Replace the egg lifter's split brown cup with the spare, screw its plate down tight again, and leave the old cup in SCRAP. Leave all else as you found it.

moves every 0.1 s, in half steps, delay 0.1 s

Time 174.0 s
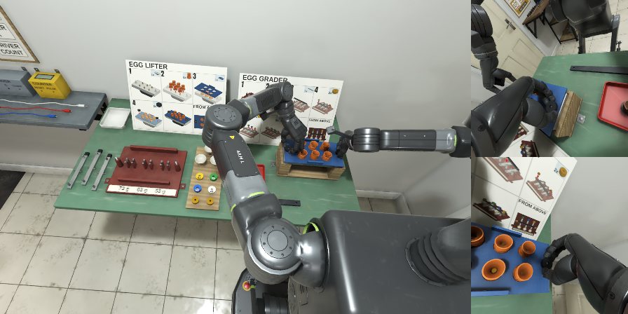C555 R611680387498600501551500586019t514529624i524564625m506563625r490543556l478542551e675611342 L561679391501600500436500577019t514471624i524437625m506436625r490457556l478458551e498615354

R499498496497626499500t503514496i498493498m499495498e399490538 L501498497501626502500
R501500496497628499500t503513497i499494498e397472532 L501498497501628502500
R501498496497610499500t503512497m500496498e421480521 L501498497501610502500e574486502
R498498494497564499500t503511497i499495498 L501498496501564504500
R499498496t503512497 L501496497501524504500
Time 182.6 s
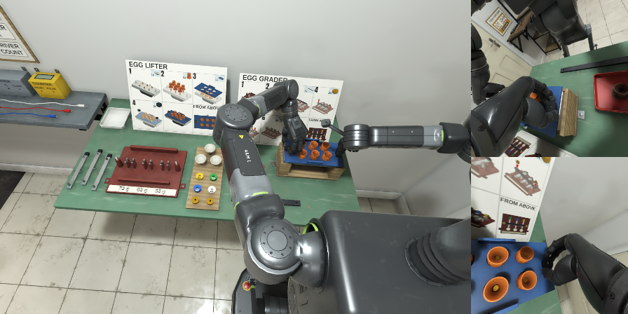C555 R611680387499600501572500570019t512530624i524563625m506564625r490543556l478542551e666612346 L561680391500600501458500591020t517471624i524437625m506436624r490457556l478458551e508616357

R501496496500620500500t510515496m500493497e413470523 L501498496499620503500t495483494i499509497m501506498
R499496498500580500500t511514497m500494498 L498498494499580503500t492483494
R499496498500532500500t513513497i498493498m501496498 L497498497499534503500m501503499
Lt489484495
R500496500500502500500t513511498i498494498m500497499 L503498495500502500500
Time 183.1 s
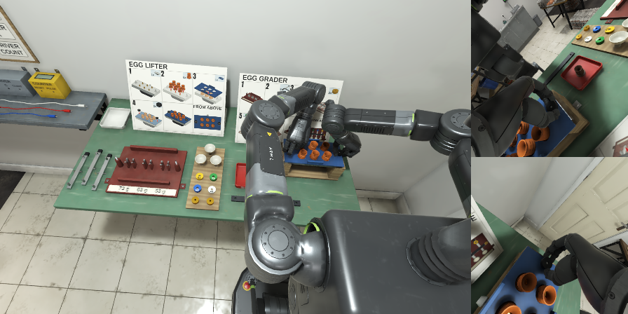C555 R611680387500600501600500499017t508531623i525563625m506562625r490543556l478542551e651609351 L561680391500600500535500594018t519470624i524438625m506437624r490457556l478458551e525614358

R500496500t512509498i498494498 Lt491484494i499506498m500506497
Rt512508499i498495499m500497499
Rt511507499
R499496498500500500500t506503499i499498499m500499499 L503496495500500500500t495492498i500503499m500503499
R500496500500498500500t500501500i500500499m499500500 L503496495500498500500t500500501i501500500m500500501
R500496500500496500500t500499500i500501500m500501500 L503496495500496500500t500501500i500499500m500499500
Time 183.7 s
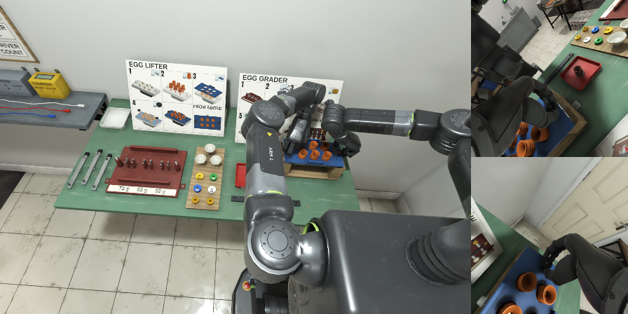C555 R611680387500600500600500499019t508530623i525564625m506563625r490543556l478542551e651609351 L561680391499600500534500594019t519471624i524438625m506436625r490457556l478458551e525614358

R499494498501496502500t501498500i500501500m500502500 L503494495499496498500t500501500i500498500m500498500
R499482498501492502500t501498500i500502500m500502500 L501484496499492498500t499502500i499498500m500498500
R501460497500484500500t501497500i500502500m500503500 L501464496500484500500t499502500i500497500m500497500
R505446494504470499500t503492501i500508500m500509500r500498504l501498502e517446493 L494448495500472500500t497508499i500491500m500491500r500502503l500502502
R509446489508456498500t505487501i499513500m500513500l501498503e529428485 L487444493497460497500t497513500i500485501m500486501r500501503l501503503
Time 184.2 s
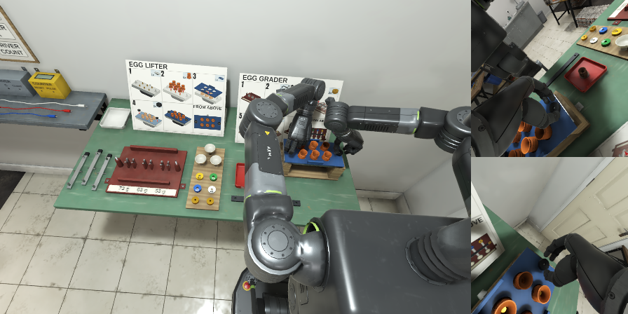C555 R611675387499600501600501508025t508527623i525567625m506567625r490543556l478542551e652606350 L561675391500600500526500597025t519474625i524435625m506433625r490457556l478458551e523613358

R517452486511442496500t505483501i499516500m500516500r500498507l501498506e545432477 L481450491495448491500t497517500i500481501m500482501r500502506l501502506
R521466481513434496500t504482500i499517500m500517500e560450471 L475464487492438488500t498518500i500481500m501482500r500501503
R524468482515428495500t502483500i500516500m500516500l500499503e573462465 L471466488491432486500t499515500i500484500m501485500l500500503e411494484
R528472481517426495500r500500502l500500502e585478458 L469472487489430487500r500500502l500500502e402498476
R529474480517428495500r500500502l500500502 L469474487489432487500m500496500l500500502e400502469
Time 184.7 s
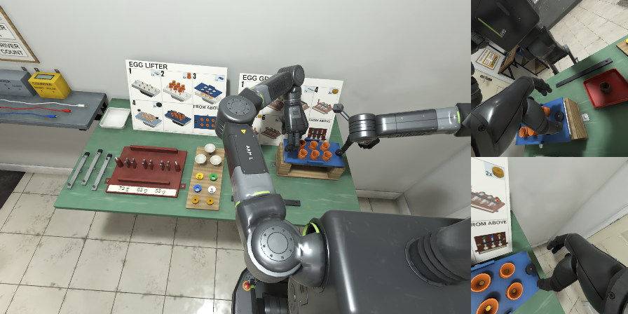C555 R616665384499599512580493559074t514502625i524592626m506591625r490541563l479539557e665591344 L556665389509600496476506597075t515498625i524408626m507408625r490459561l479461557e506610356

R529474480518426496500t501499500r500500502 L470474484489430485500r500500502e395502460
R529474480518426496500 L470472484489430485500r500500502l500500502
R529472478518426496500 L470472484491430484500r500500502
R527472479518428496500 L470474484491432486500
R528472481518428496500 L470472484491432486500r500501501e406500427
